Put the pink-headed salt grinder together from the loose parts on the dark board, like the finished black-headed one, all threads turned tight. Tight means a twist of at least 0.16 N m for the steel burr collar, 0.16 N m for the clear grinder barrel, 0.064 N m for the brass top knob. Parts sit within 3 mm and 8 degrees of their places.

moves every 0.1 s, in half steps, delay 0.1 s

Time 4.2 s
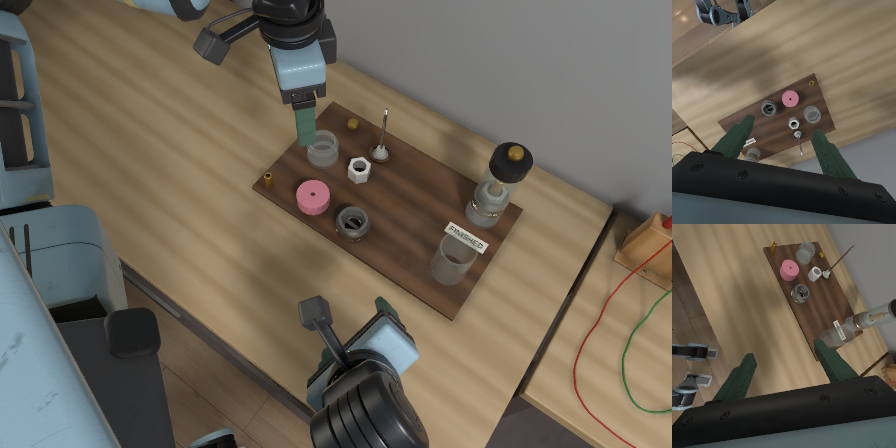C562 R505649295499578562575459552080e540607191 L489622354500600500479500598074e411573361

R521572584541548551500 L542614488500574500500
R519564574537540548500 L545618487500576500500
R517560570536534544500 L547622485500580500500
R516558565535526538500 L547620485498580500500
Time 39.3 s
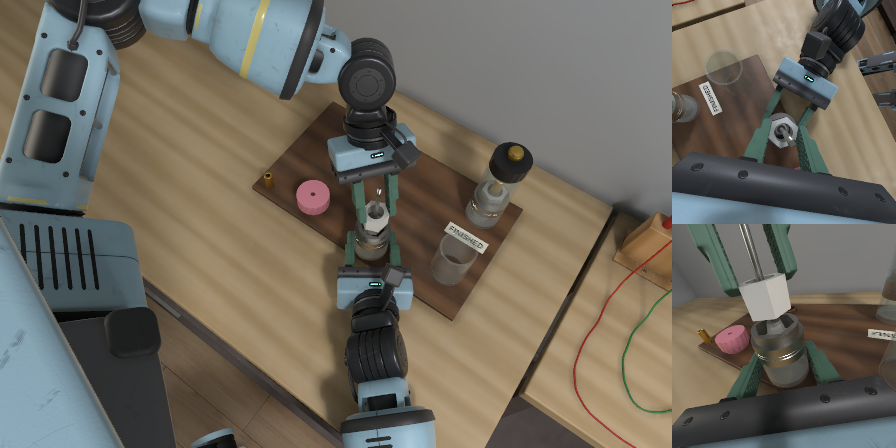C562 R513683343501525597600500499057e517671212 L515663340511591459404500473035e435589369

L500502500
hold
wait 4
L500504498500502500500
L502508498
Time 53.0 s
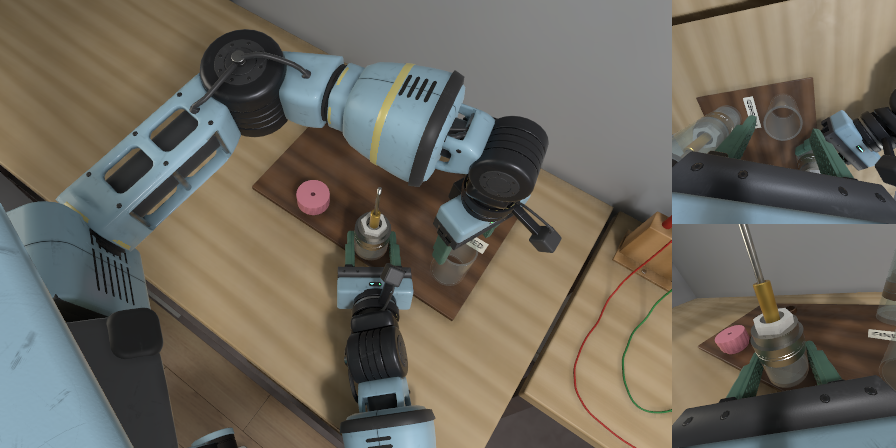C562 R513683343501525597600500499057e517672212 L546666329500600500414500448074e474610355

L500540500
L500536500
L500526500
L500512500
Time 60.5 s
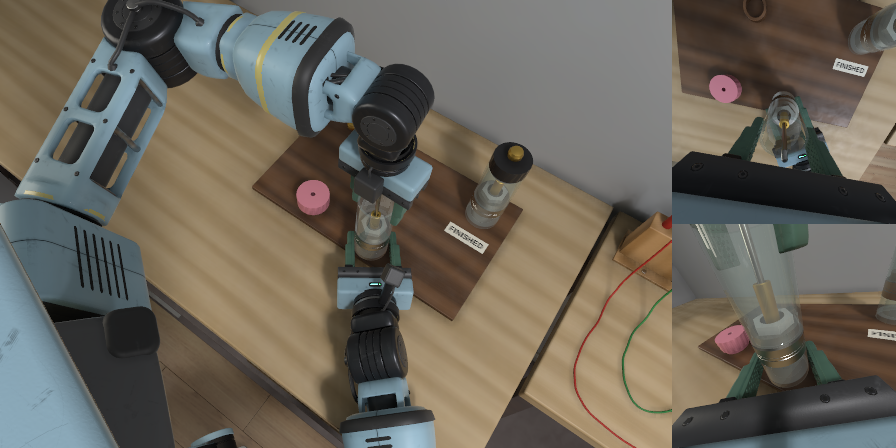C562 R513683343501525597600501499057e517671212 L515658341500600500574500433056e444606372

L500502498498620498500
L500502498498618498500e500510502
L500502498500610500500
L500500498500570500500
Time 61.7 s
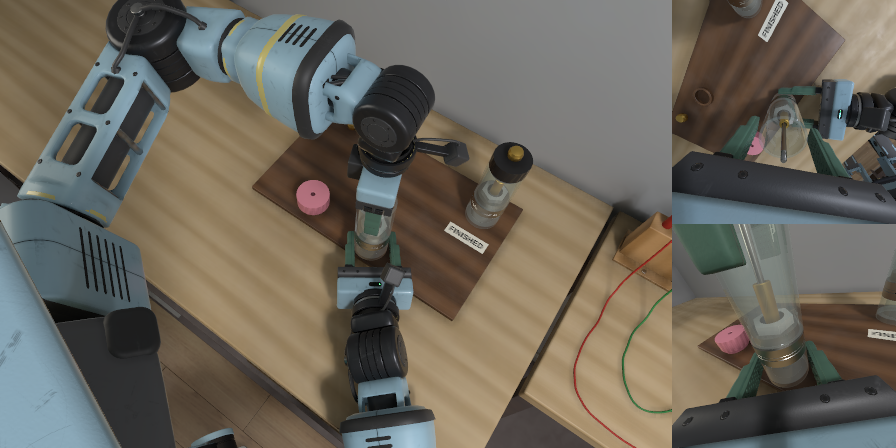C562 R513683343501526597600500499057e517671212 L515658340500600500474500403067e445609372

L500500500500452500500
L500500500500408500500e500500500
L500500500500388500500
L500502500500384500500
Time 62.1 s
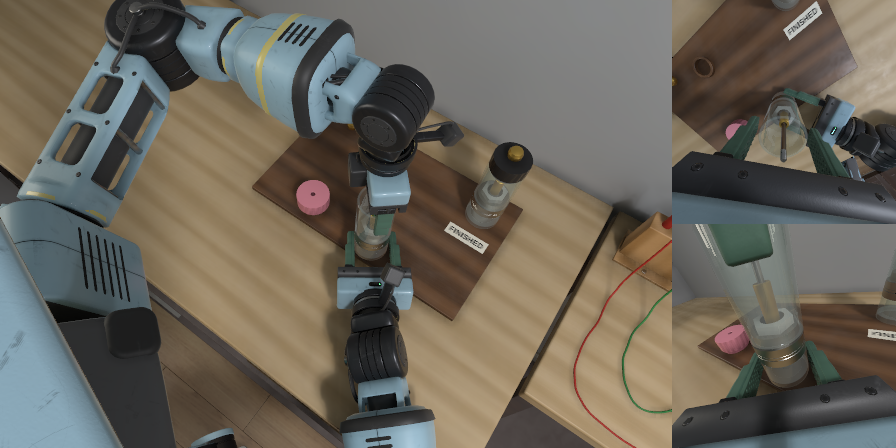C562 R513683343501526597600500499057e517671212 L515658340500600500519500402067e445608372

L500498500500384500500e498494500
L498500500500384500500
L500502502500384500500
L500500500500384500500e502496498
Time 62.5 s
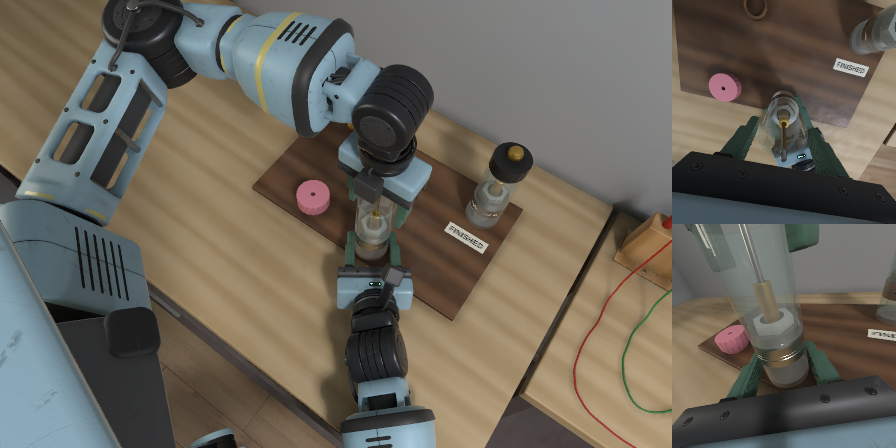C562 R513683343501526597600500499057e517671212 L515658340500600500587500451067e444607372

L500498500500384500500
L500500500500384500500
L500500500500386500500e500492498
L500500500500384500500
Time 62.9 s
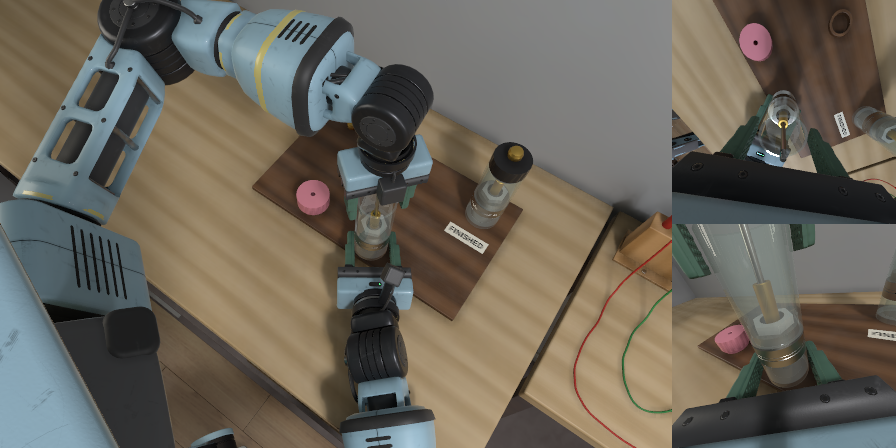C562 R513683343501526597600500499057e517671212 L515658340500600500594500535067e444605372

L500502500500384502500e498496500
L500500500500384500500
L500500500500384500500e498496500
L500498500500384500500
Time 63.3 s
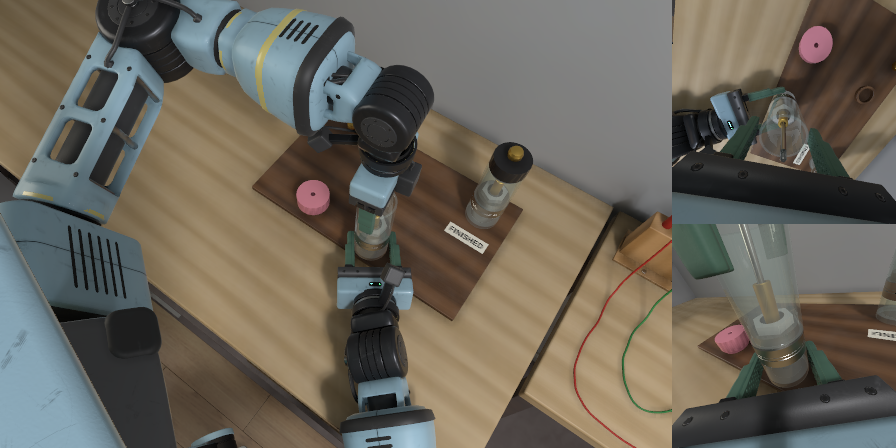C562 R513683343501526597600500499057e517671212 L515658341500600500534500594067e444604371

L500500500500384500500
L500500500500392500478e500494498
L500500498500432500500
L500500500
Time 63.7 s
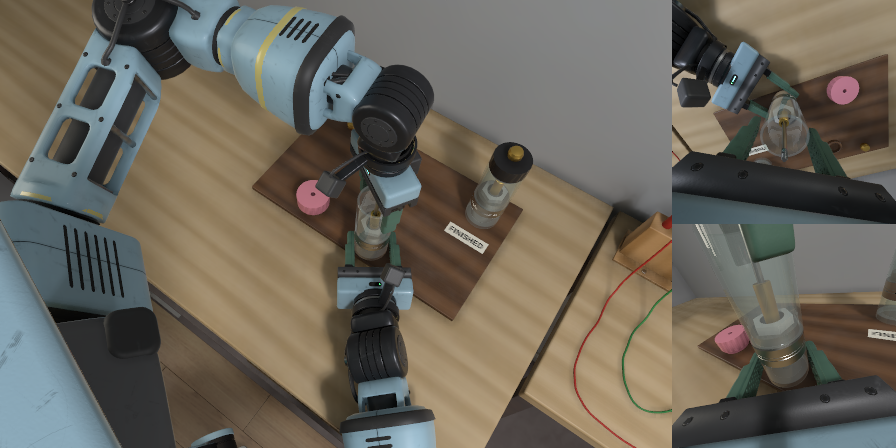C562 R513683343501526597600500499057e517671212 L515658341500600500454500589057e444602371

hold
L500500500498500500500
hold
hold
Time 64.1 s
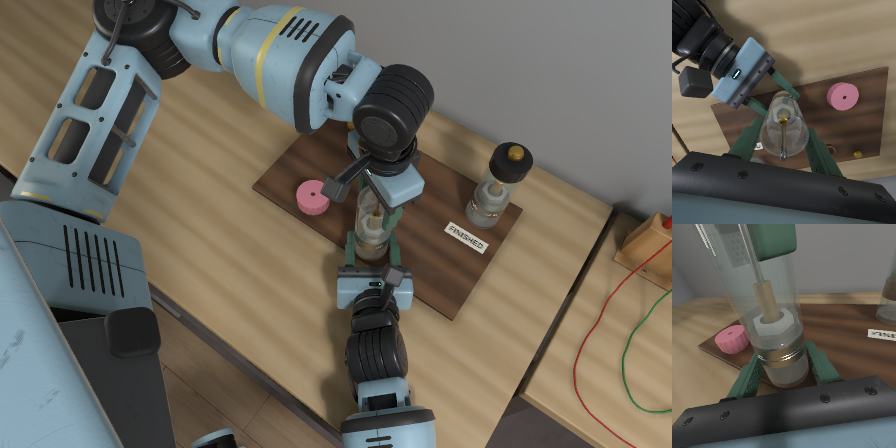C562 R513683343501526597600500499057e517671212 L515658341500600500452500588057e444602371

L500500498500546500500
L500500498500590500500
L500500498500608500500e504514503
L500502500500610500500
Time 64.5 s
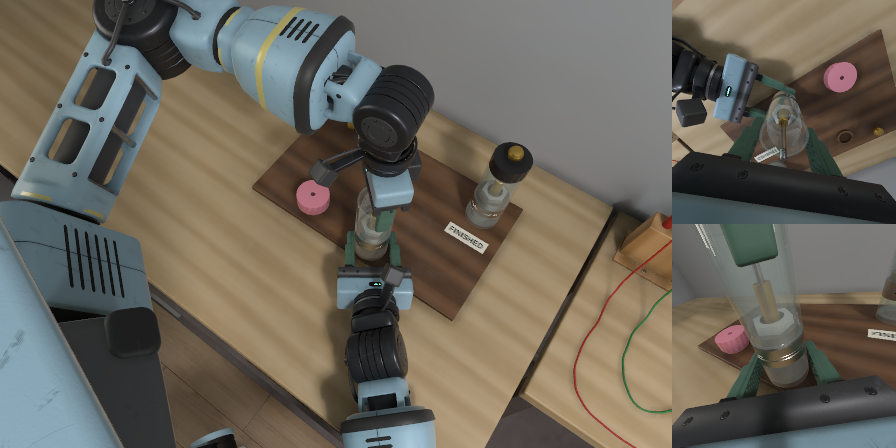C562 R513683343501526597600500499057e517671212 L515658340500600501504499600057e444603371

L500502500498608500500
L500502500498608500500
L500500500500608500500e497510504
L500500500500608500500
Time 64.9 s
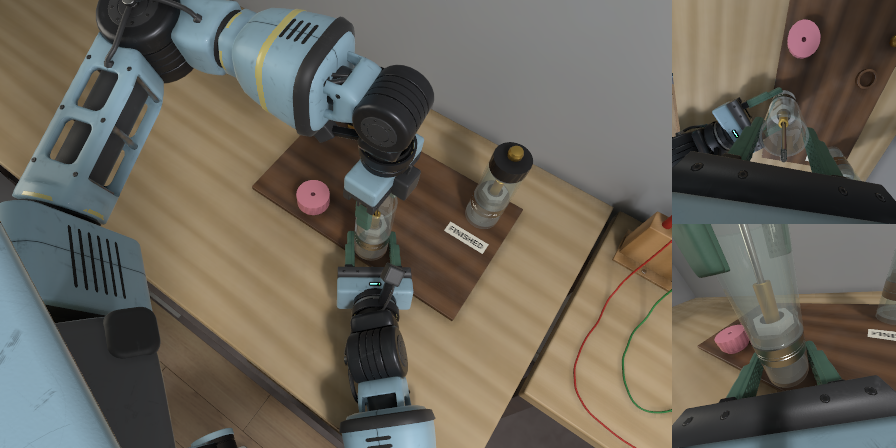C562 R513683343501526597600500499057e517671212 L515658340500600500576500566057e444605371

L500500500500608500500
L500500500500608500500e500508502
L500500500500608500500
L500500502500610500500
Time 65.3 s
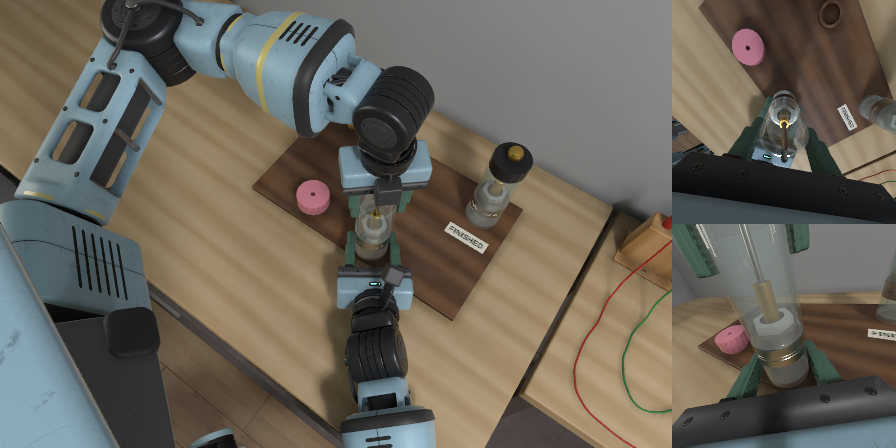C562 R513683343501526597600500499057e517671212 L514658340500600500600500501057e444606372

L502502502498608498500e500510502
L502502500500608498500
L502502500500608498500
L502502500500610498500e500508502
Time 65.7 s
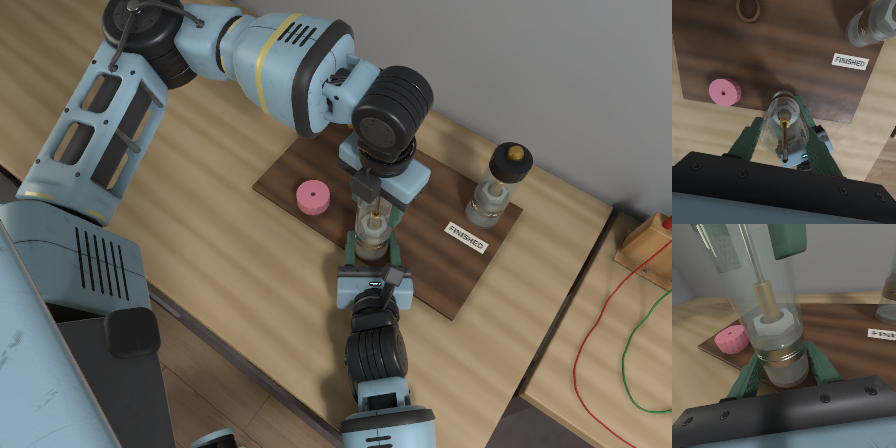C562 R513683343501526597600500499057e517671212 L514658340500600500569500428057e444607372

L502502500498610498500
L502502500498602498500
L502500500500564500500
hold
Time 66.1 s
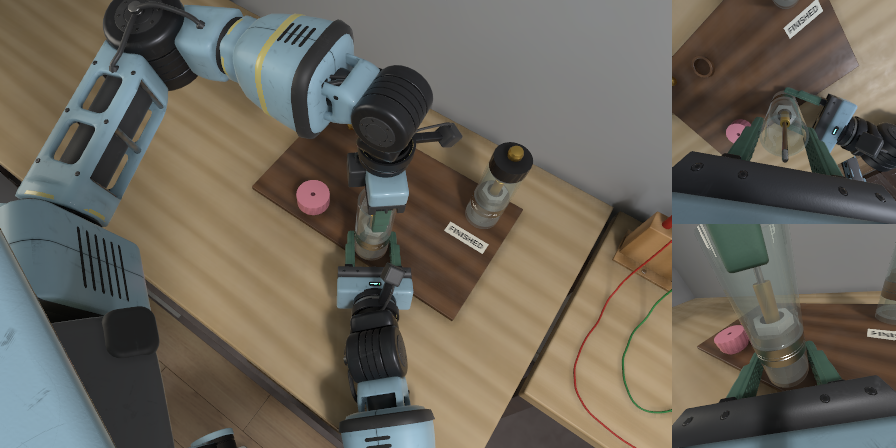C562 R513683343502526597600500498057e517671212 L514658341500600500502500400057e444608372

L502500498
hold
L502500498498502498510
hold
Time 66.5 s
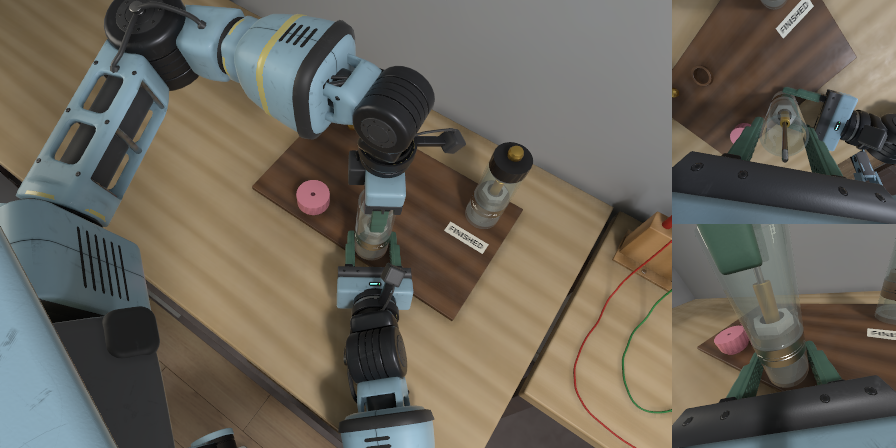C562 R513683343502526597600501498057e517672212 L514658341499600500497500400058e445608372

L500502500
Le500510502
L498498500
L498484500
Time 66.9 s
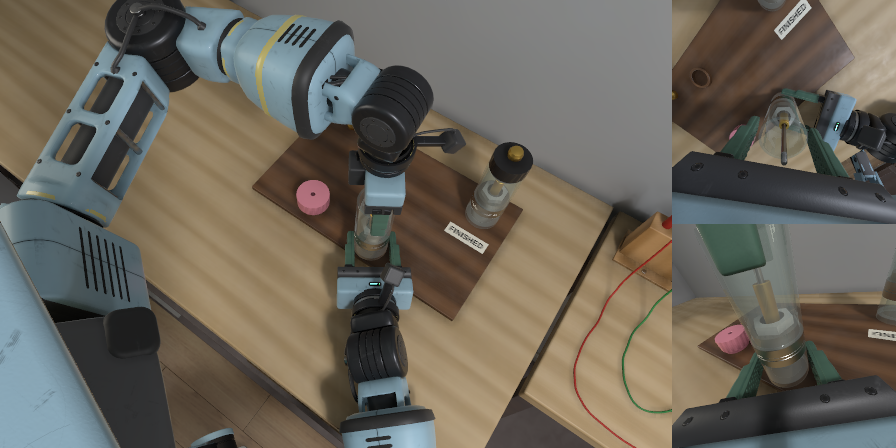C562 R513683343501526597600500499057e517671212 L515659340500600500497500400067e444609372

L500466500
L497454504
L491454509502500500509
L470470524
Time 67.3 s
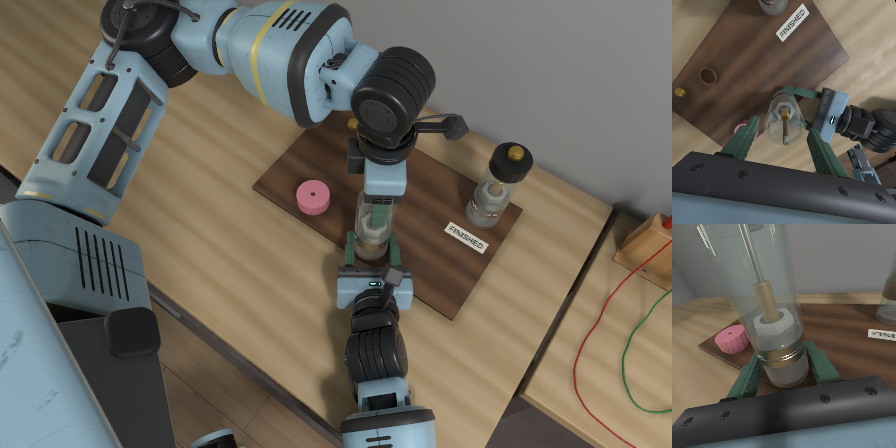C562 R513683343501526597600500499057e517671212 L514651341500600500497500400067e444607372

L449492541
L431512554
L422528561
L431558554
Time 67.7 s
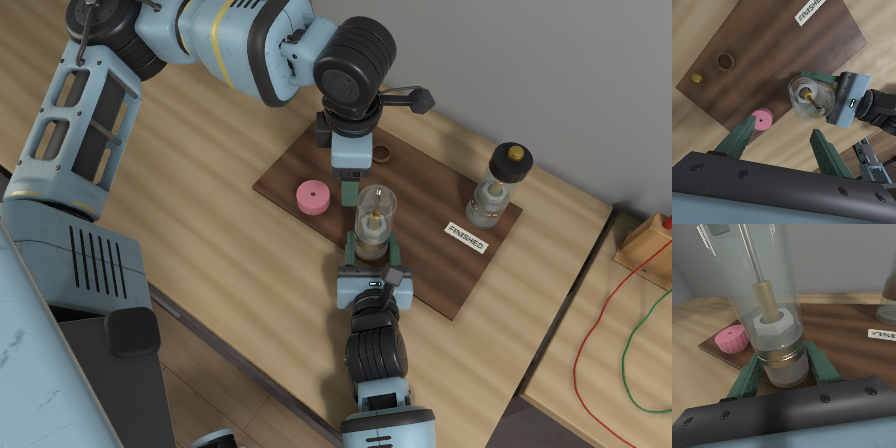C562 R513683343501526597600500499057e517671212 L500651352501600500497500400076e428609376

L447586542e431548511
L461600532e448546506
L468600525e459532502
L481576515e475516502
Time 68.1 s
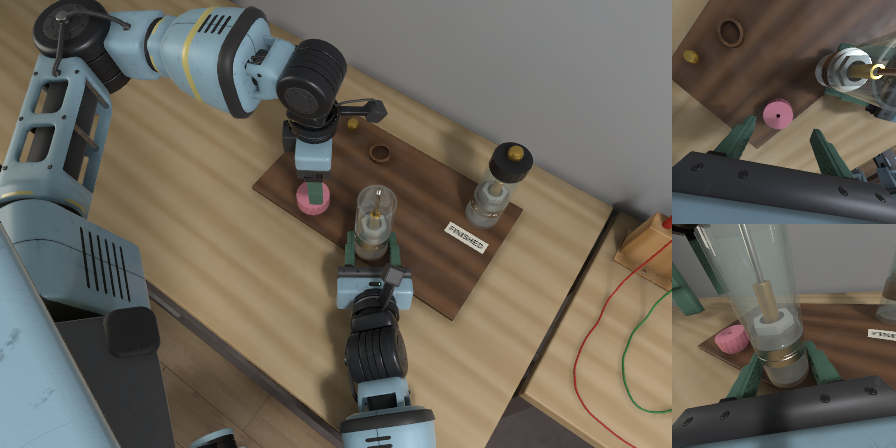C562 R513683343501526597600500499057e517671212 L491669360500600500497500400076e418617378

L493546505e490506500
L498522502
hold
L500500500498498500500
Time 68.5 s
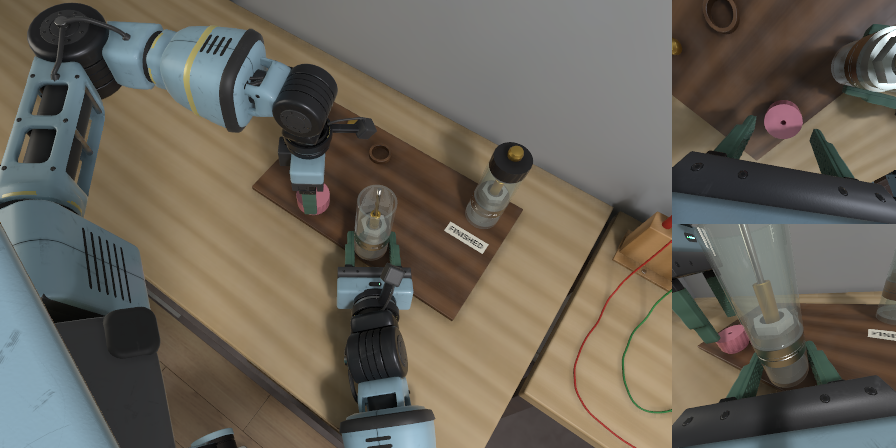C562 R513683343501526597600500499057e517671212 L489678361500600501497501400076e414619378

hold
L500500500500500500500
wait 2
L500516500
L500534500
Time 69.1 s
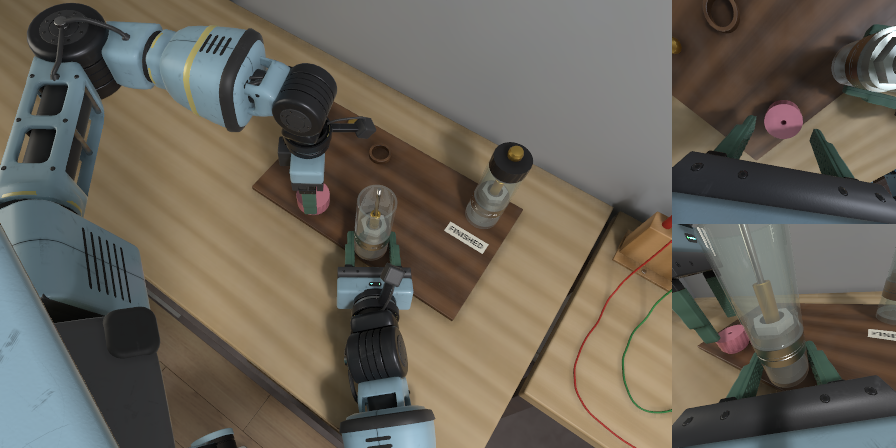C562 R513683343501526597600500499057e517671212 L489678361500600500497500400076e414619378

L500540500
L500536500
L500522500e506496501
hold
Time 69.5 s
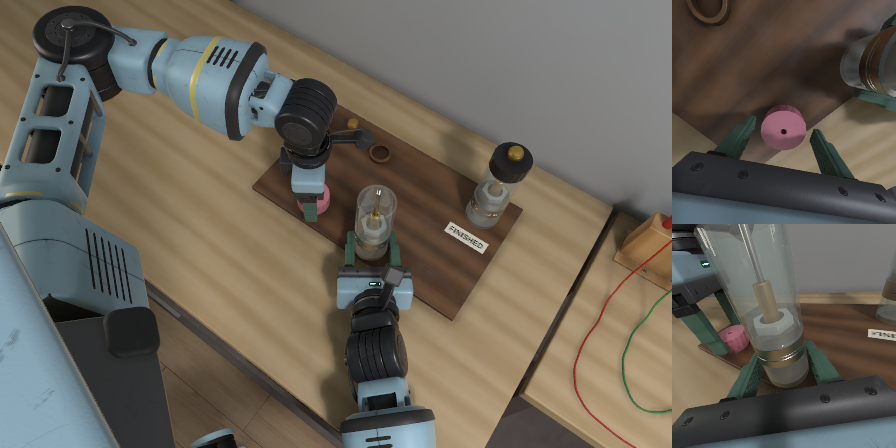C562 R513683343501526597600500499057e517671212 L489685361500600500497500400076e415620378

hold
L500500500500500500467
hold
hold
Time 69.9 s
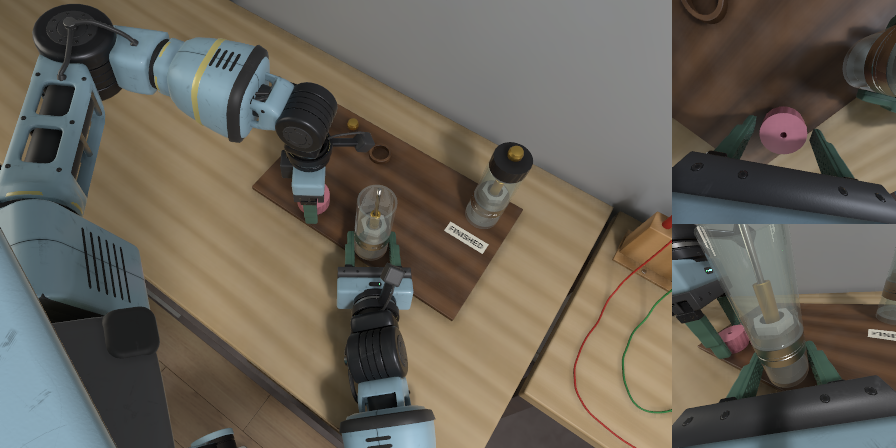C562 R513683343501526597600500499057e517671212 L489686361500600500497500400062e415619378

hold
hold
hold
L500484500
L502466498500498500500
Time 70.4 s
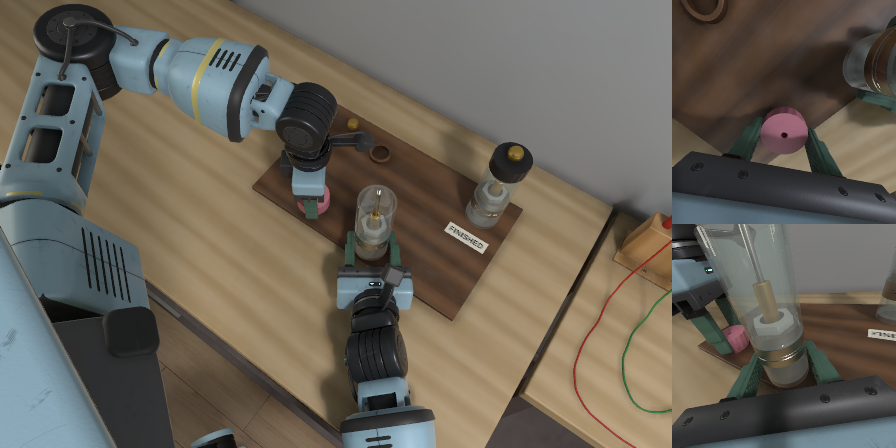C562 R513683343501526597600500499057e517671212 L489686361500600500497500400057e415619378

L505436495500494500500
L509410491500490500500
L516394488500486502500
L519388485500482502500
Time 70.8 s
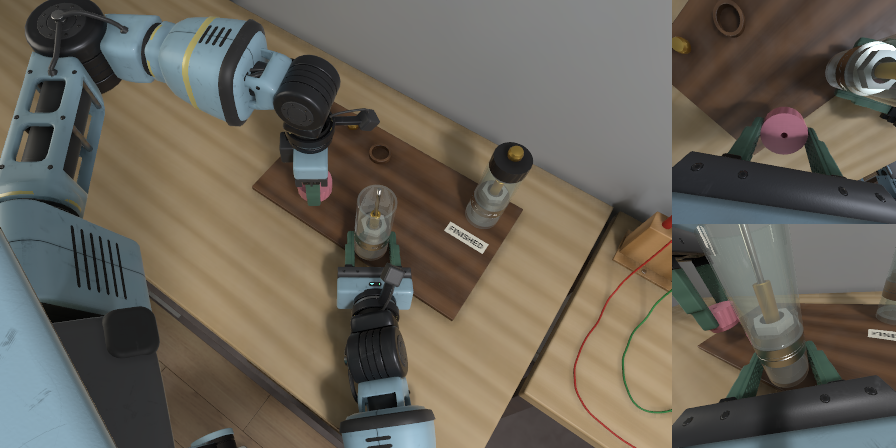C562 R513683343501526597600500499057e517671212 L491670360501600500503500400057e415616377

L521386483500482500500
L523386481500482500500e535462493
L530396476500480502500
L537412471500480502500
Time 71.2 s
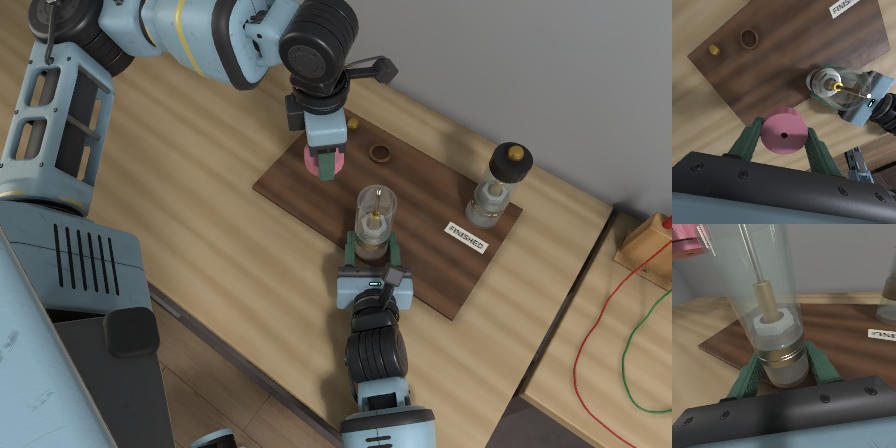C562 R513683343501526597600500499057e517671212 L496646356500600500517500401057e422608376

L546442463500484500500
L551474457500486500500
L560494451500486500500
L563502449500486500500
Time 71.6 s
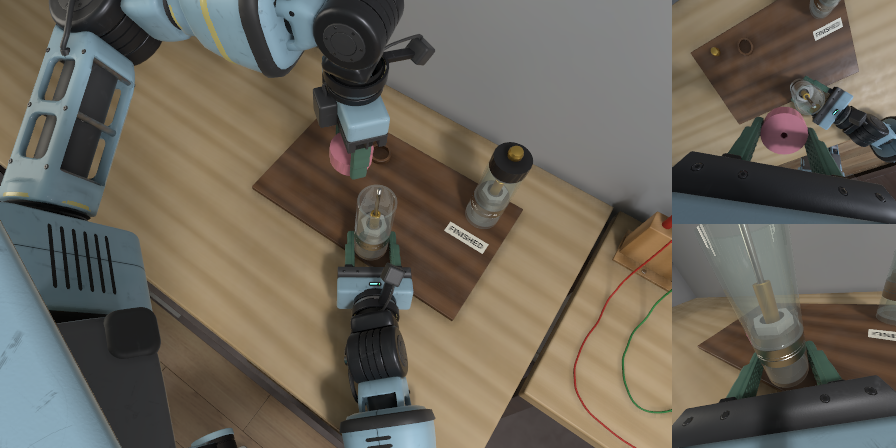C562 R513683343501526597600500499057e517671212 L508635346499600500530500405057e437597371

L546510465e547494485
L523516481500496498500
L507512495
hold
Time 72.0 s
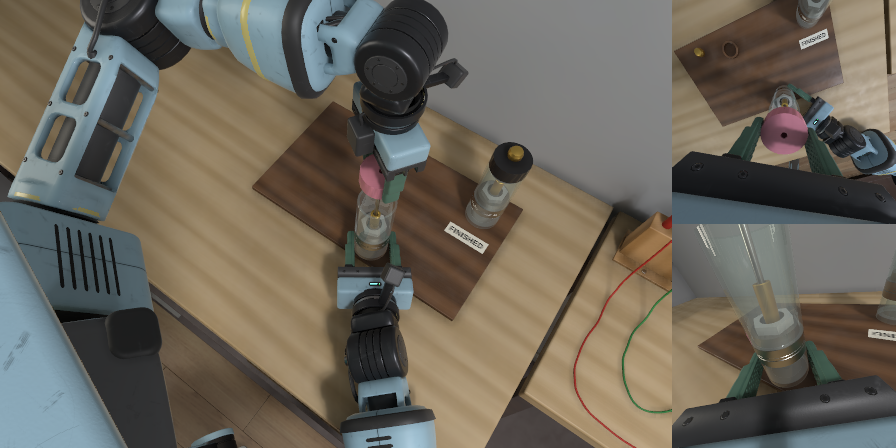C562 R513683343501526597600500499057e517671212 L514638340500600500534500406057e444596369

L500500500
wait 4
L500502500
L498506498
L498510498
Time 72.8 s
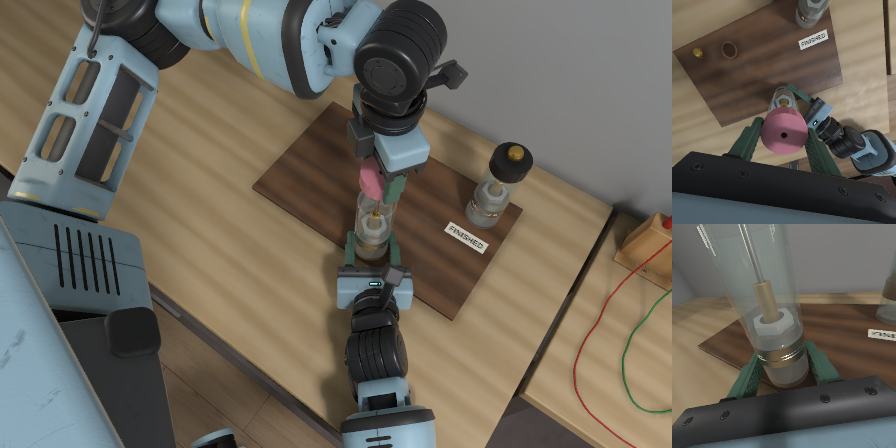C562 R513683343501526597600500499057e517671212 L514638340500600500534500406057e444596369

L500510500
L500510500
L500512498
L500512500
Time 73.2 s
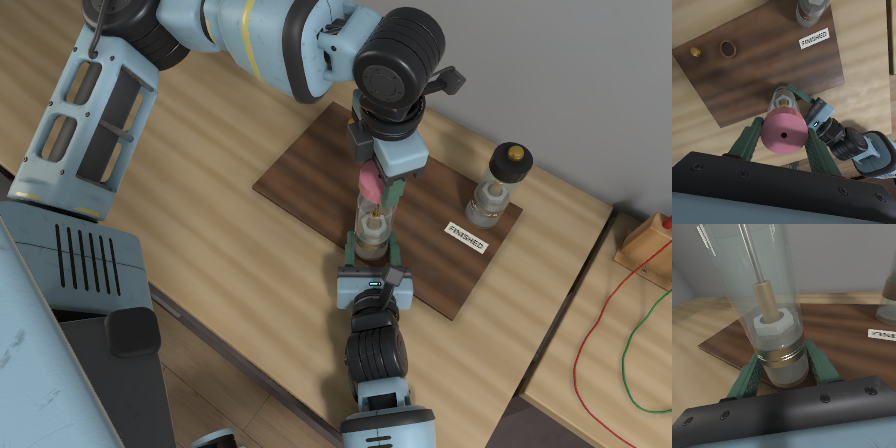C562 R513683343501526597600500499057e517671212 L514640340500600500534500406057e444597369

L500510500
L500510500
L500512500
L500512502
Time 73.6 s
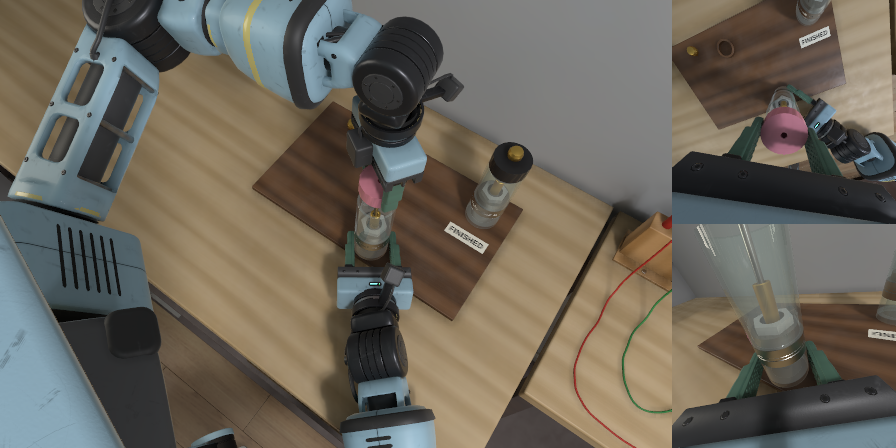C562 R513683343501526597600500499057e517671212 L514643340500600500534500406057e444598370

L500500500
hold
hold
hold
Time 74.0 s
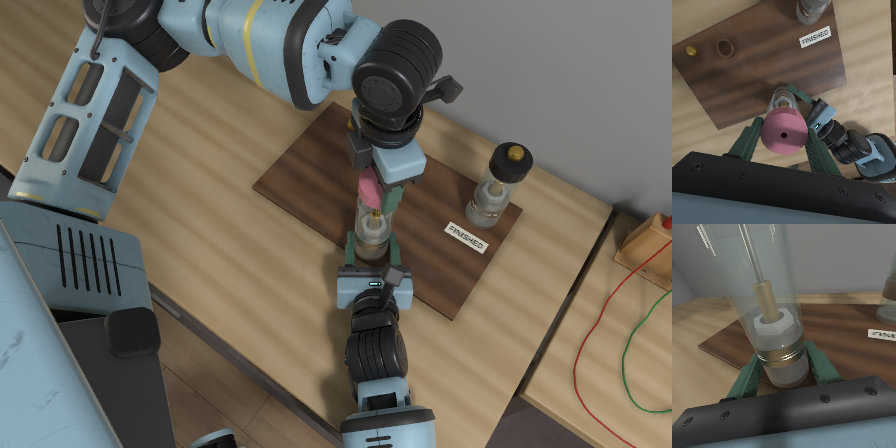C562 R513683343501526597600500499057e517671212 L514643340500600500534500406057e444598370

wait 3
L500498502
L499496504
L500500502
L500506500
